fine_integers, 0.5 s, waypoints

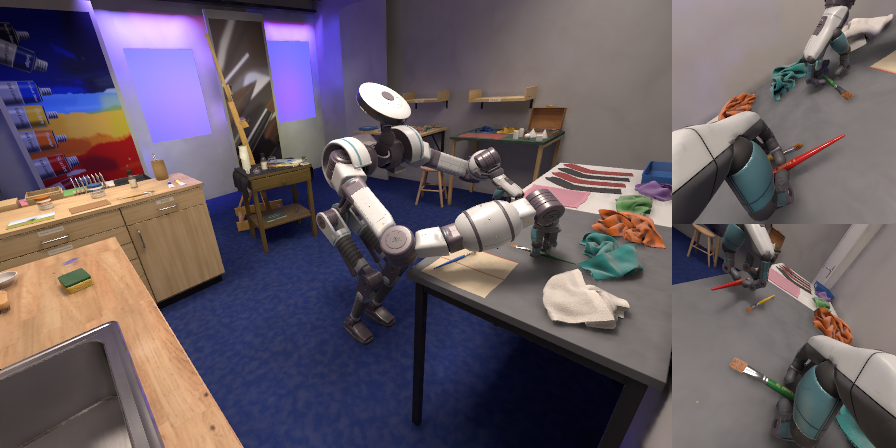R 824 62 807, 1 1 -100, 7 100 1, 14, tips 24 34 134, 26 83 135, 9 54 93. L 617 266 840, -1 0 -100, -100 -7 1, 0, tips 24 -42 133, 27 -70 135, 9 -55 81. Base. Camera 1107 -1068 1407, -72 57 -41, 65 76 -8
82391,6245,80713,1167,31345,182,1434,2407,3405,13356,2594,8326,13522,856,5433,9283,61708,26611,84047,22963,-21353,-25,0,2410,-4243,13334,2746,-7027,13499,867,-5521,8090,0,0,0

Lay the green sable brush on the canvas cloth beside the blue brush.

82333,6218,79647,1169,31338,186,1106,2390,3720,13328,2525,8027,13570,858,5441,9248,61711,26611,84045,22963,-21352,-27,0,2410,-4544,13230,2808,-6665,13329,865,-5469,8157,-1,-1,0
